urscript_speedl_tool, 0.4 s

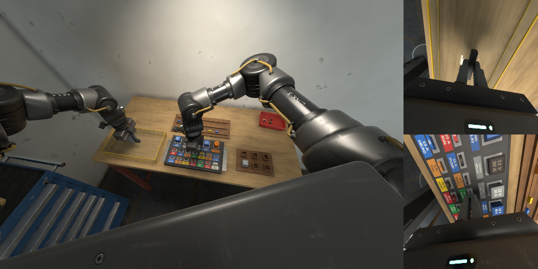R -36 613 322, 0 100 0, 16 0 99, 4. L -371 619 385, 0 100 0, 16 0 99, 13. Base. Head -14 56. Camera 654, 0 83 56, 100 0 0

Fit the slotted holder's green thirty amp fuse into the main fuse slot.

speedl(in_tool([0.001, -0.002, 0.030, 0.00, 0.00, 0.00]), a=5) # right
rq_move(255) # right
speedl(in_tool([0.000, 0.000, 0.000, 0.00, 0.00, 0.00]), a=5) # left
rq_move(255) # left
set_base([0.000, 0.000, 0.000])
set_head([0.00, 0.00])
